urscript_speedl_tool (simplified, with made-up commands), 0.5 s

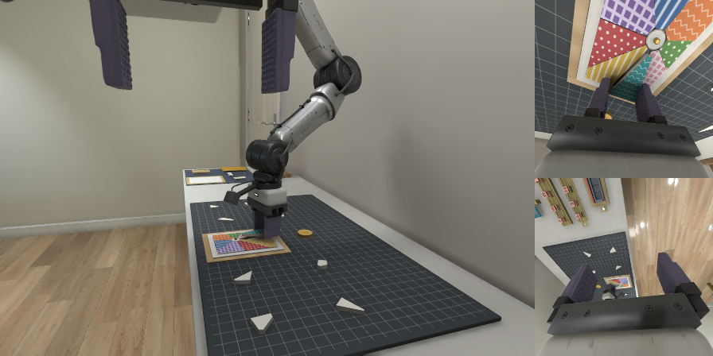R -46 -24 217, 0 100 0, -96 0 -28, 94. L 1 276 665, 0 100 0, -53 0 85, 42. Base. Camera 314, 0 22 97, 100 -1 0

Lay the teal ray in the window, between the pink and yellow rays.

right: speedl(in_tool([0.000, 0.000, 0.000, 0.00, 0.00, 0.00]), a=5)
right: rq_move(0)
left: speedl(in_tool([0.000, 0.001, 0.006, -0.01, 0.00, 0.01]), a=5)
left: rq_move(146)
set_base([0.000, 0.000, 0.000])
